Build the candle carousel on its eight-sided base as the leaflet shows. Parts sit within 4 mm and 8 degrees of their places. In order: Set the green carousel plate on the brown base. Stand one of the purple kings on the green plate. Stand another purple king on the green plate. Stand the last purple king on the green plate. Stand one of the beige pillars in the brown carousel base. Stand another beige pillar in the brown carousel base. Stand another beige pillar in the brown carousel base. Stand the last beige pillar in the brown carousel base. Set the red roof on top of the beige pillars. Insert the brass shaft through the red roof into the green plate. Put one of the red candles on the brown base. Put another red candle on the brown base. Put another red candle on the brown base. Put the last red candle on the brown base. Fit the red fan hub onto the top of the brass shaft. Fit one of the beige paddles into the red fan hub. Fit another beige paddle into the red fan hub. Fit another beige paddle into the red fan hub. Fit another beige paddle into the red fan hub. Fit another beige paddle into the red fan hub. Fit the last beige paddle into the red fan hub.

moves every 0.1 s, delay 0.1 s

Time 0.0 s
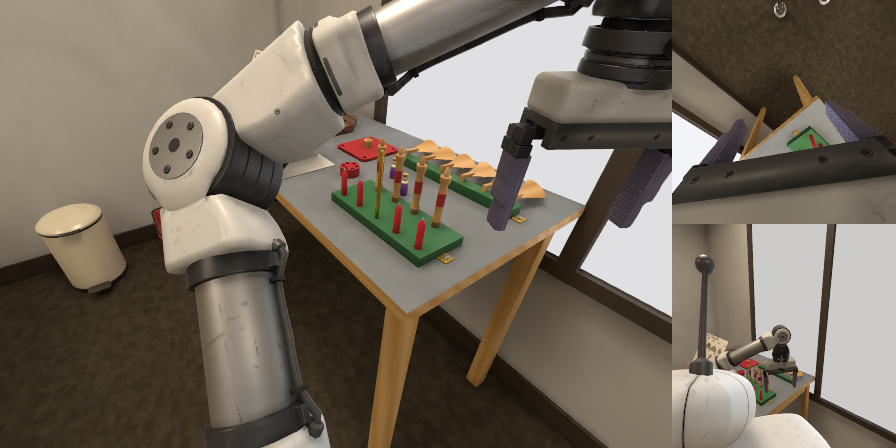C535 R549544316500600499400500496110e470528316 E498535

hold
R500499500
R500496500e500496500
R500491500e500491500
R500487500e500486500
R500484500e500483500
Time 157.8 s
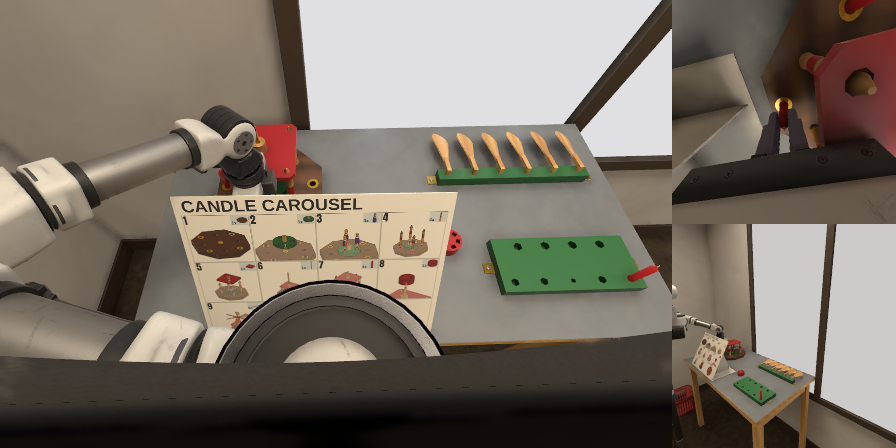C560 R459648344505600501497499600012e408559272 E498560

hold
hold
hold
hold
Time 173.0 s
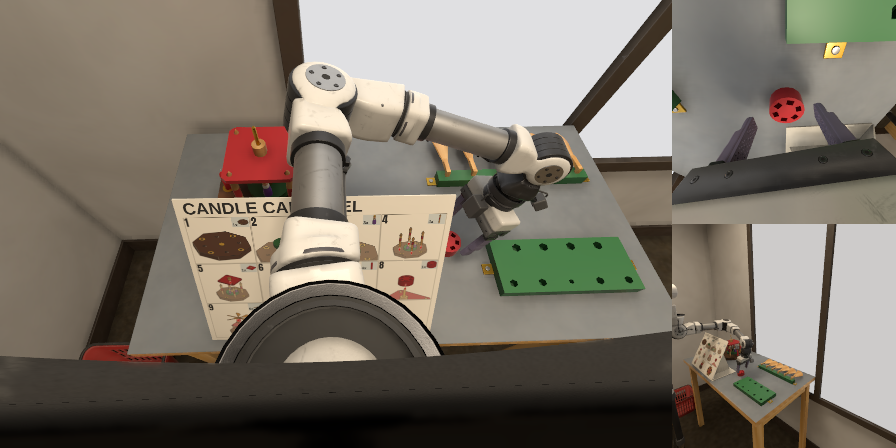C560 R560655332470595492524500403080e490576343 E498560

R494520498
R495517498
R496513499
R497507499
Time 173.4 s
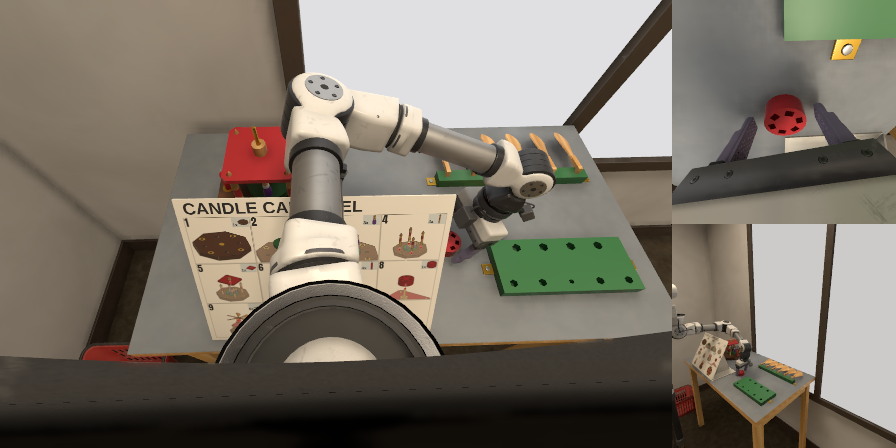C560 R558662331470595492524500403080e489579343 E498560

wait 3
R500500500500500500460
R500500500500500500460
R500500500500500500460
hold
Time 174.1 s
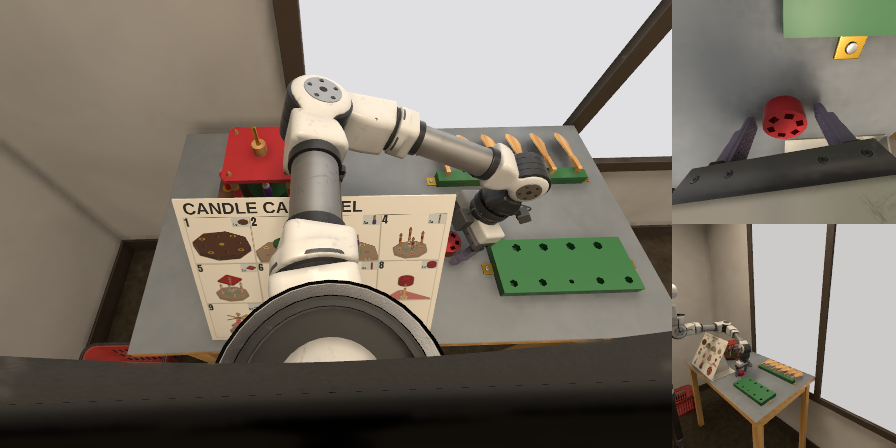C560 R557663331470595492524500403080e489580343 E498560

R501500500500500500460
R500500500500500500460
R500500500500500500490
R500500500500500500490
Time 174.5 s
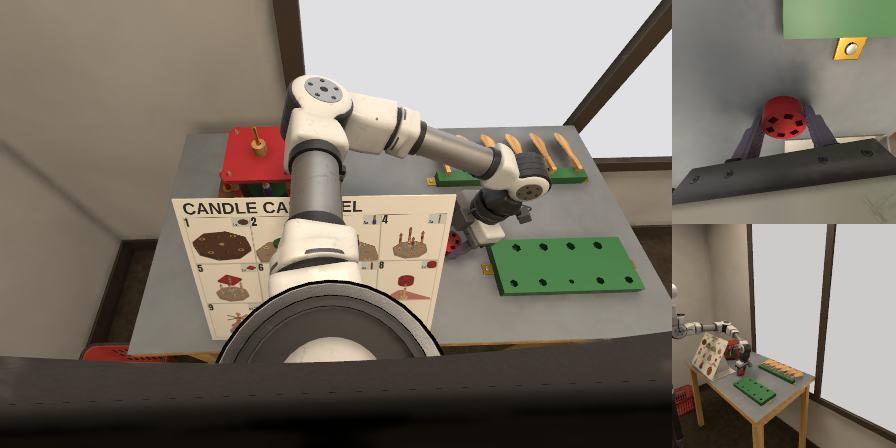C560 R557663331470595492524500403053e489580343 E498560

R500500500500500500490
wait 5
R497490501
R491479503
R476469509
R461465514
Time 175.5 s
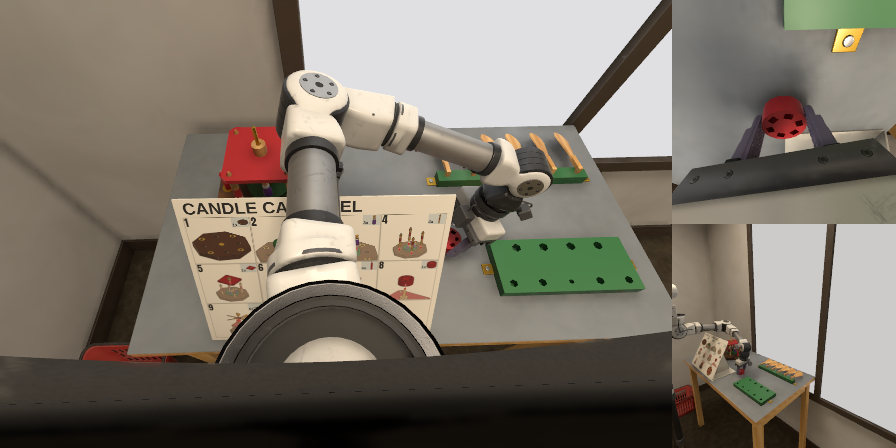C560 R556659332470595493524500403053e486578343 E498560

R450463517
R445464519e444475483
R443464520500498501500e447477479
R443465520500496501500
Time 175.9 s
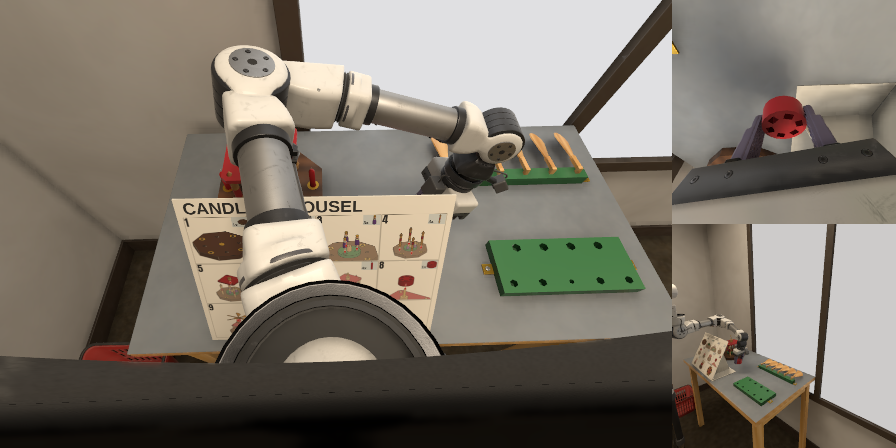C560 R537644339471595493524500403053e466567338 E498560

R443466520500495501500
R443467520499494501500
R443467520499494501500
R442468520500494501500
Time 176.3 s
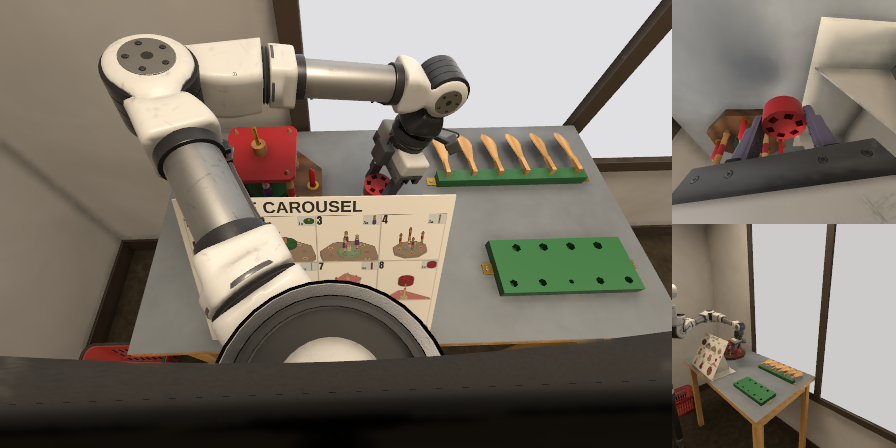C560 R516632346471595491529500404053e445557327 E498560

R442468520500494500500
R442468520500494500500
R442469520500494500500
R441470519500494501500e481491473
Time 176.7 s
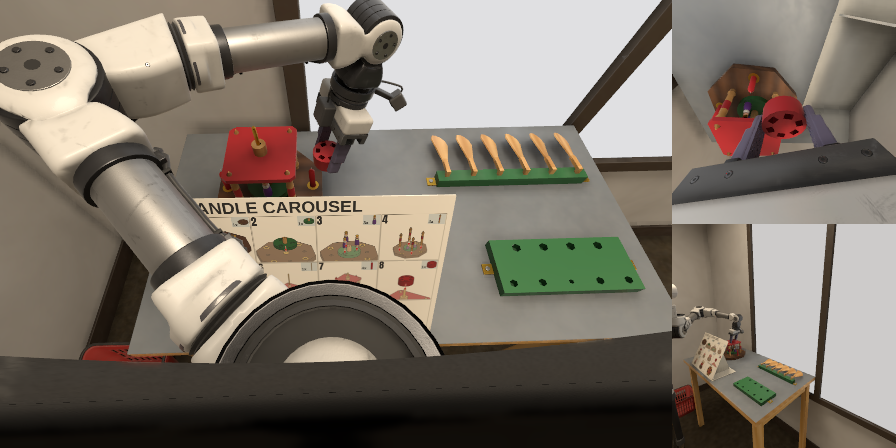C560 R492618355472595488537499407053e431550312 E498560

R442471518500494501500
R445474517500495501500
R452481513500496501500
R461489509
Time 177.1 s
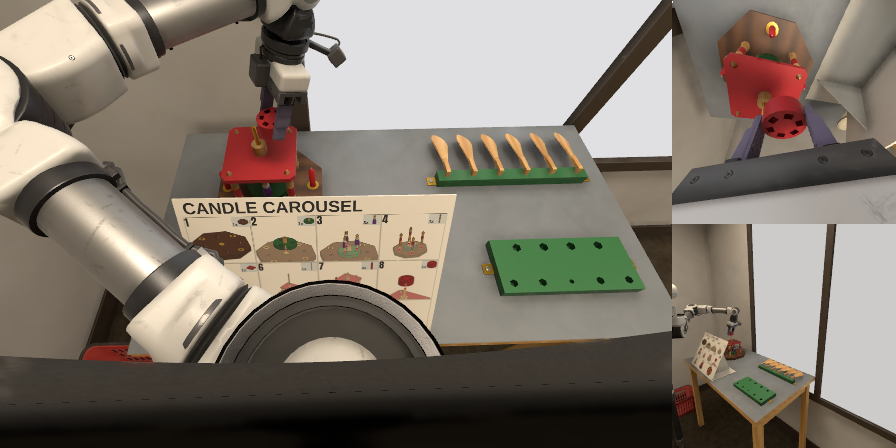C560 R467605363473595486545499411053e424546302 E498560

R474500505
R485508501
hold
R499503500
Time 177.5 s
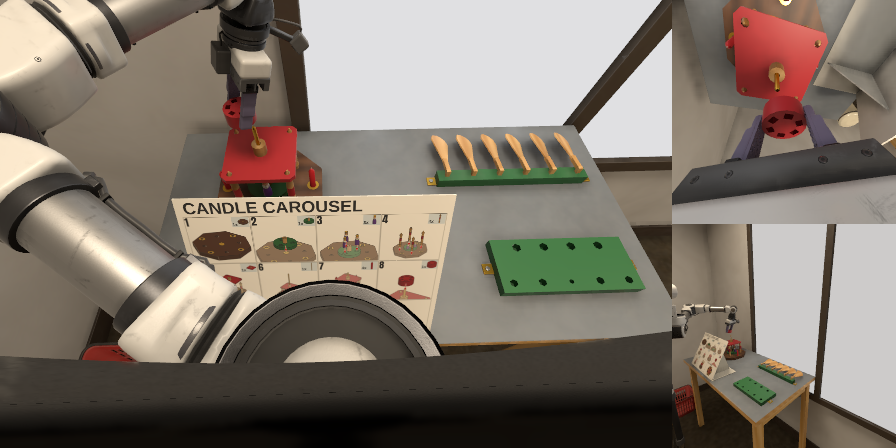C560 R452603366473595485548500412053e422546298 E498560

R500500500
hold
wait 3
R506503504
R512507508500499500500
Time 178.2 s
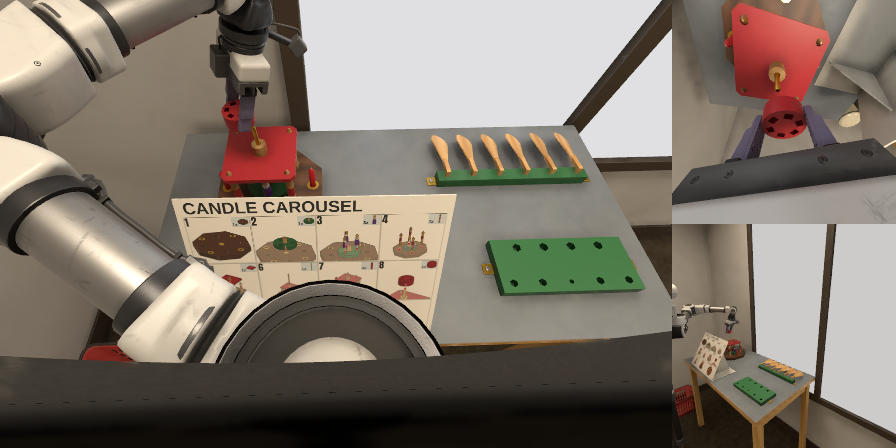C560 R452604366473595485548500412053e422546298 E498560

R511511508
R506512505
R502511501
R500509500
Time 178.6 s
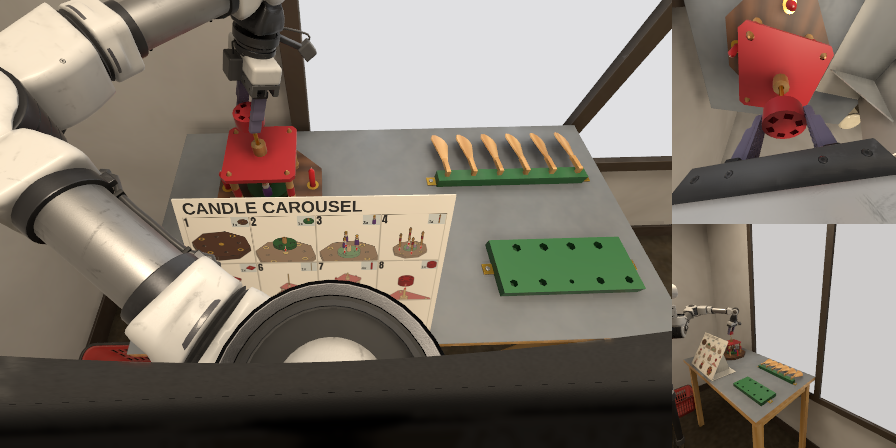C560 R456608369473595485548500413053e423548301 E498560

R500508500
R500508500
R500510500
R500511500
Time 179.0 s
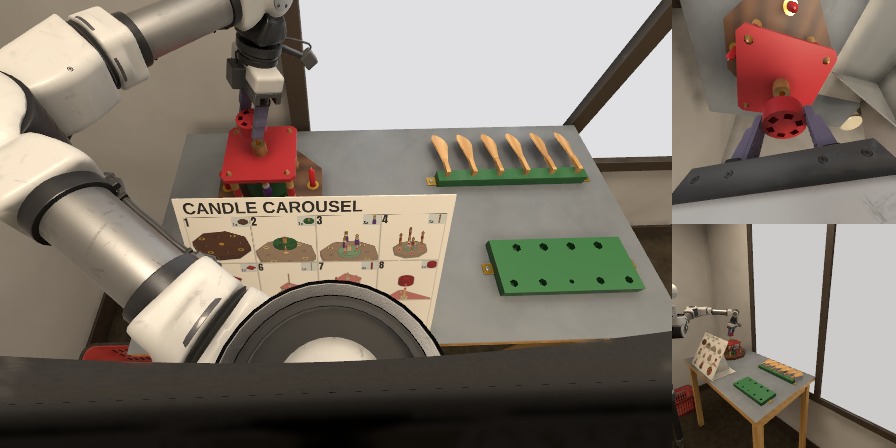C560 R456611369473595485548500413053e423550302 E498560

R500507500
R500503500
hold
hold
R500501500500500500515
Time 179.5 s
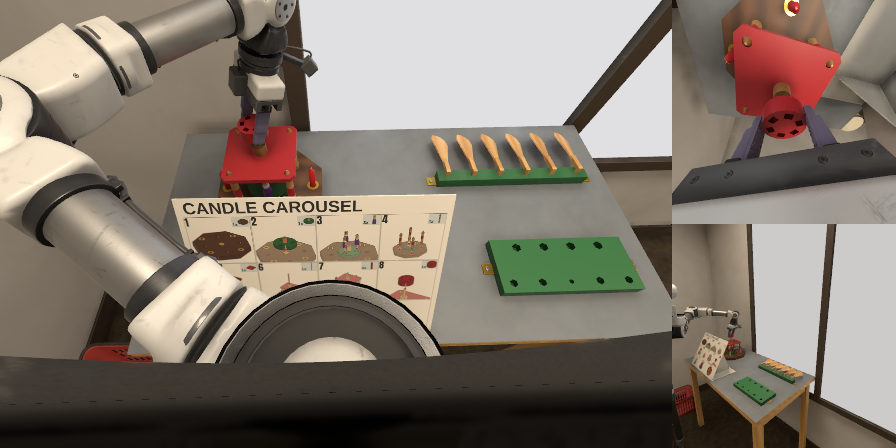C560 R456614369473595485548500413053e423551302 E498560

hold
hold
hold
R500500500
hold
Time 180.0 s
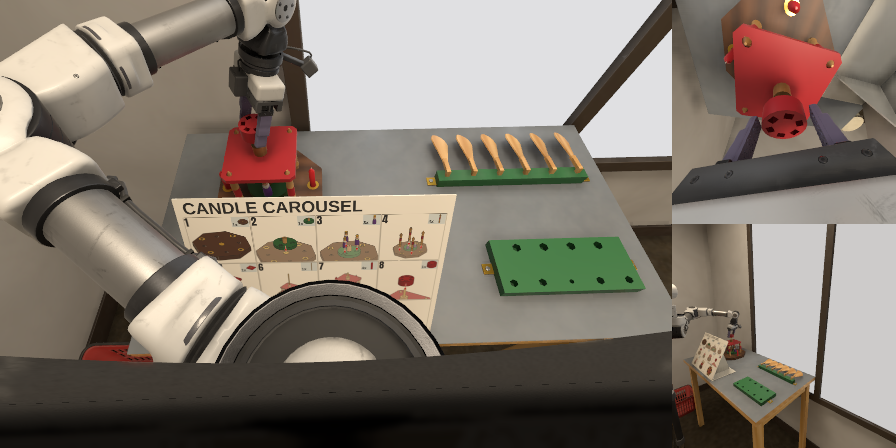C560 R456615369473595485548500413068e423551302 E498560

hold
hold
hold
hold
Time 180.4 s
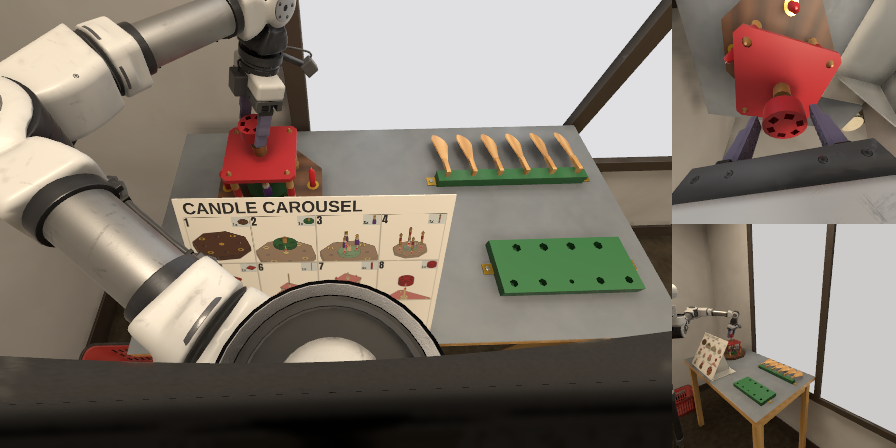C560 R456615369473595485548500413068e423551302 E498560

R503492501
R506483503
R514480503500503499500
R523483503501508499462
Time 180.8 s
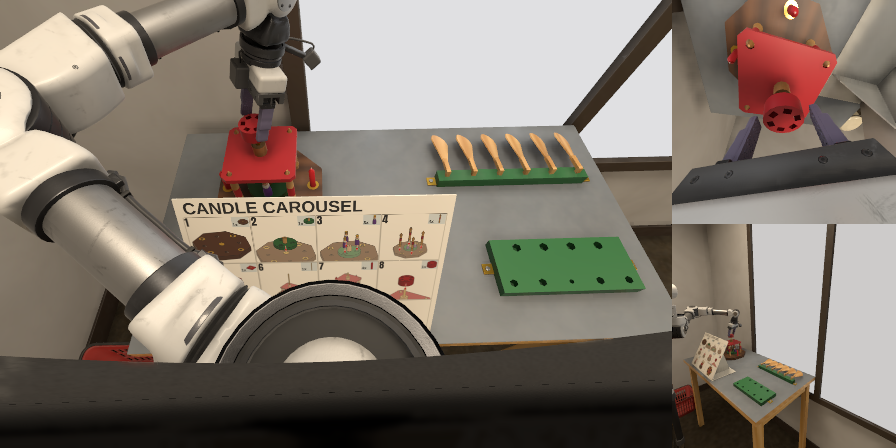C560 R458610370473595485548500412068e424550303 E498560

R539493504501520496500
R552505505501532494500
R557517505501540493500
R557526505501543492500
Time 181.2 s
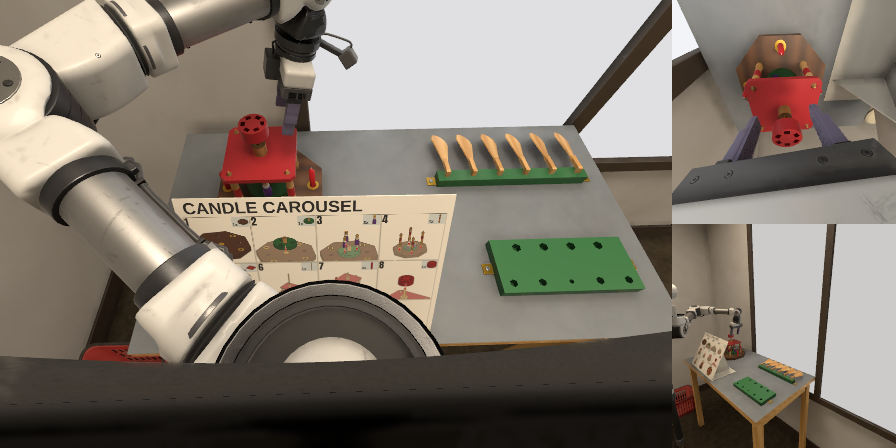C560 R475609371475597495516499401065e427549307 E498560

R556531504499544492500
R555533503498544493500
R555534502497544495500
R555533501497543496500
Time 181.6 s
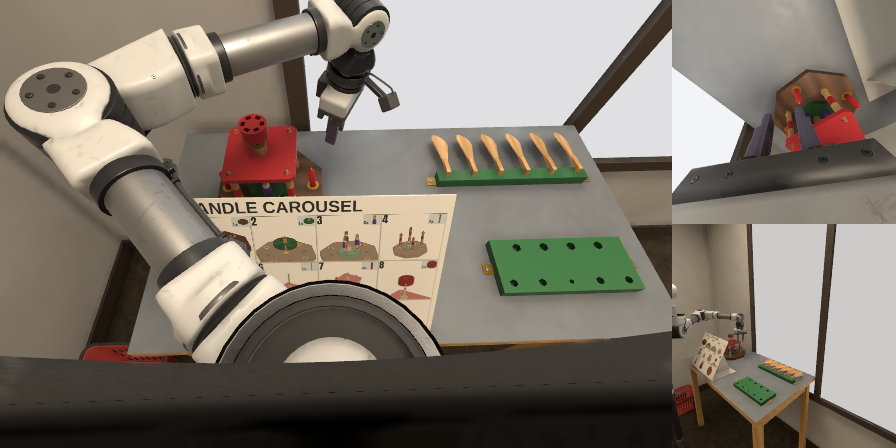C560 R499622373487599506454500411030e432558315 E498560

R555531500496542496500
R554527500496538496500e527524524
R548522500497526497500
R541516500499512499500
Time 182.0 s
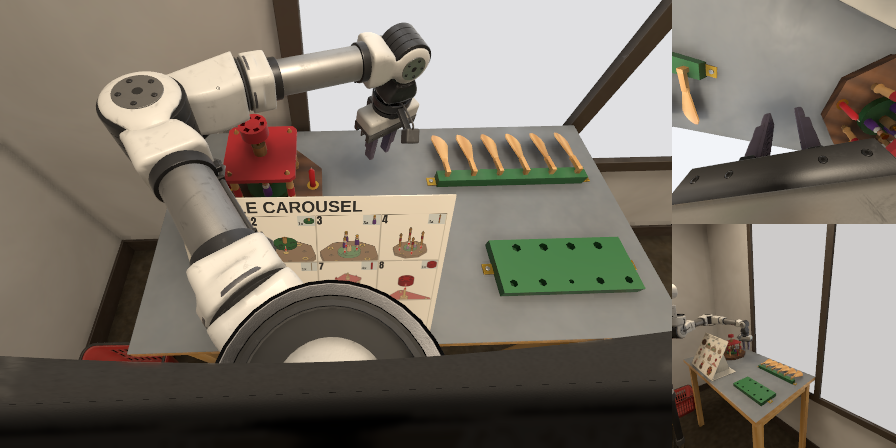C560 R522634372496600506413500451030e442567326 E498560

R532511500500504499500
R522508500
R511504500
R504501500
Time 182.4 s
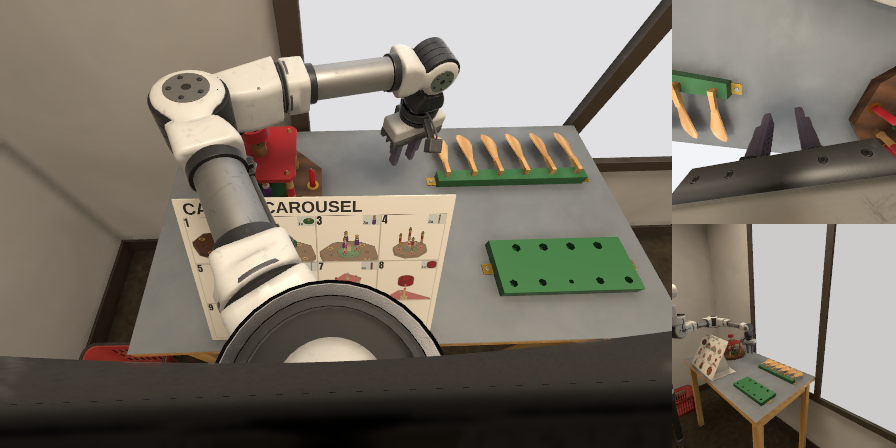C560 R533638372497600506410500457030e452571332 E498560

hold
hold
B500498500
B501493500
B503486500
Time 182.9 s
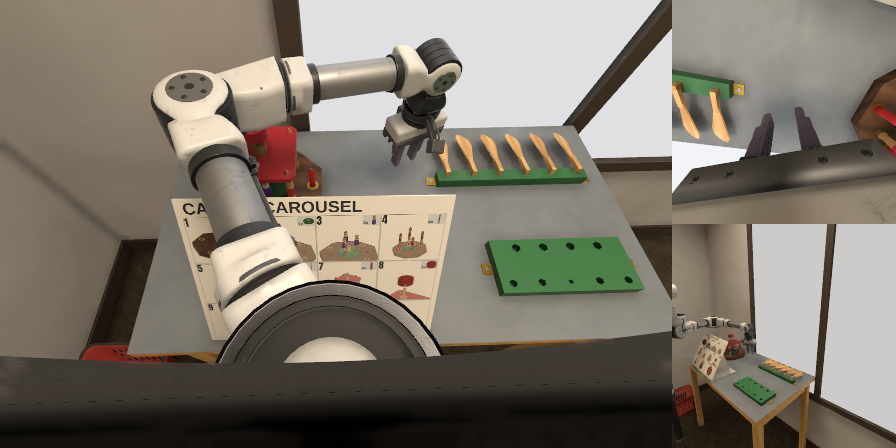C560 R534639372498600506410500456030e453571333 E498560

B505478500
B507472500
B508467500
B509463500
